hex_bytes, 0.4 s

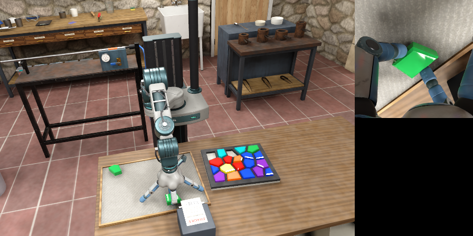R -67 895 771, 0 100 0, 19 0 -98, 36, tips 0 -28 157, 123 0 139, 0 27 157, -123 0 139. Base. Camera 1729, -3 55 83, 100 5 0

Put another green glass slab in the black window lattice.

8107EC75780180082BDFE8008487D979880084B8007A07BE86B80084F800800800
